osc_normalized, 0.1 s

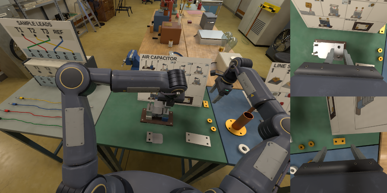R 614 -325 89, 0 18 -98, 100 -5 -1, 80. L 469 -48 151, 37 0 -93, -1 -100 0, 29. Base. Camera 53 10 629, 68 10 -73, 14 -99 0

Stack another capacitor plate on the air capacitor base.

[0.002, 0.009, -0.046, -0.003, -0.004, -0.012, -0.45, 0.000, 0.000, 0.000, 0.000, 0.000, 0.000, 0.67, 0.000, 0.000, 0.000]
